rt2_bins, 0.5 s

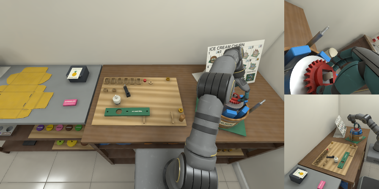R 409 -320 1026, -5 -1 -100, -82 -57 5, 41, tips 13 13 105, 20 67 105, 5 67 105. Base. Head 0 52. Camera 15 158 1543, 61 0 -79, 0 -100 0

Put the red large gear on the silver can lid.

0 128 128 122 130 123 128 172 128 128 128 128 128 128 128 128 128 128 128 128 128 128
